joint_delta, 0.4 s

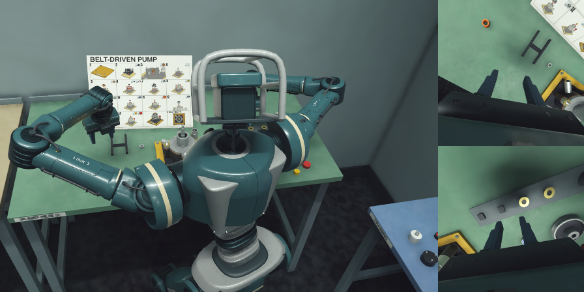R joints 108 73 -115 113 -88 81 66, 399 -353 73, 0 0 -100, -46 -89 0, 35. L joints 121 48 -119 110 -85 71 59, 481 213 162, 26 0 -97, 0 -100 0, 54. Torso joints 350. Base. Camera -550 465 1082, 59 -44 -68, -54 -84 7

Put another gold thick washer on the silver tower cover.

R492535486451487488494500 B500500500
